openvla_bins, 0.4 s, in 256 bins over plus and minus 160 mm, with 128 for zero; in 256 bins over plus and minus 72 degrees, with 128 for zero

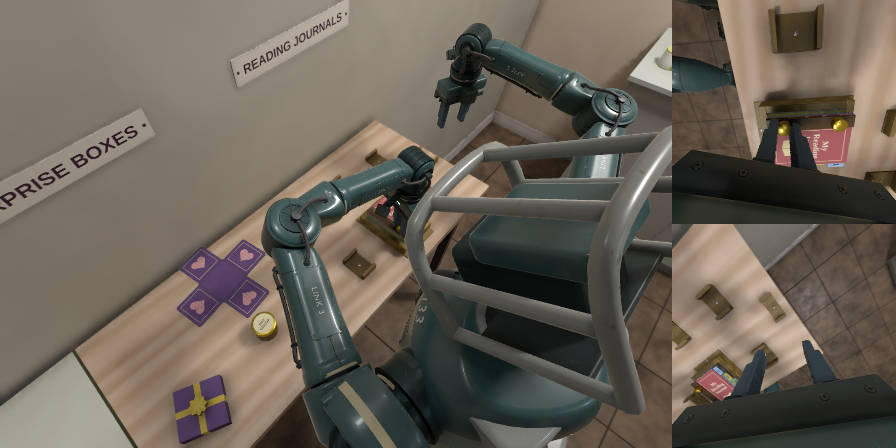R 303 -274 970, 3 57 82, 92 -34 20, 51. L 158 3 905, 1 58 82, -49 -71 51, 17. Base. Camera 822, -1 -57 -82

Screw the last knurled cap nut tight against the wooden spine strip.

128 128 128 128 128 128 117 128 128 128 129 177 197 21 128 128 128
